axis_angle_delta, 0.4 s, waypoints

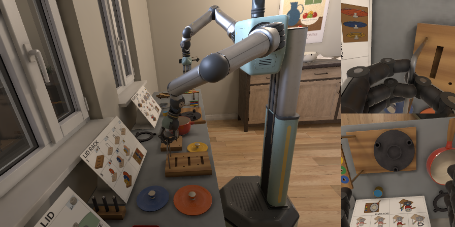R 439 -370 376, 0 0 -100, 0 100 0, 126, tips 0 -75 145, 23 74 147, 0 74 147, -23 74 147. L 576 243 159, 37 4 -93, -93 -4 -37, 0, tips 0 18 144, 23 7 136, 0 13 119, -23 6 135. Base. Camera 413 1145 686, 12 -92 -37, -99 -8 -11

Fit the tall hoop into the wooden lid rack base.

right position: 0.0 0.0 0.0
left position: 0.0 0.0 -1.4; thumb: 0.0 -1.6 -0.7; index: 0.0 0.6 -0.4; middle: 0.0 0.4 0.0; ring: 0.0 0.6 -0.4
base: 0.0 0.0 0.0
